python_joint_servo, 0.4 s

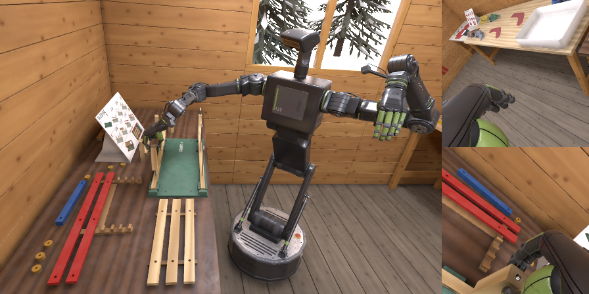R joints 70 54 -68 80 41 -83 74, 589 -434 198, -1 -2 -100, 65 -76 1, 19, tips 15 30 124, 23 64 125, 6 64 125, -10 43 56, -22 42 50. L joints 119 83 -68 114 89 -106 39, 360 400 489, 1 0 -100, -99 -17 -1, 96, tips 15 12 123, 21 -106 124, 4 -106 125, -13 -107 122, -28 -104 102. Torso joints 466. Base. Camera 1340 408 831, -74 -47 -48, -56 82 7
right.servo_j([1.215, 0.934, -1.184, 1.404, 0.716, -1.455, 1.296])
right.gripper.move(0.019)
right.move_thumb(0.015, 0.030, 0.124)
right.move_index(0.023, 0.064, 0.125)
right.move_middle(0.006, 0.064, 0.125)
right.move_ring(-0.010, 0.043, 0.056)
right.move_little(-0.022, 0.042, 0.050)
left.servo_j([2.075, 1.442, -1.195, 1.998, 1.559, -1.842, 0.676])
left.gripper.move(0.096)
left.move_thumb(0.015, 0.012, 0.123)
left.move_index(0.021, -0.106, 0.124)
left.move_middle(0.004, -0.106, 0.125)
left.move_ring(-0.013, -0.107, 0.122)
left.move_little(-0.028, -0.104, 0.102)
torso.move(0.466)
base.move(0.000, 0.000, 0.000)

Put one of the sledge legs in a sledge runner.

right.servo_j([1.148, 0.919, -1.192, 1.378, 0.679, -1.389, 1.332])
right.gripper.move(0.004)
right.move_thumb(0.015, 0.042, 0.121)
right.move_index(0.022, 0.059, 0.124)
right.move_middle(0.006, 0.055, 0.122)
right.move_little(-0.021, 0.041, 0.051)
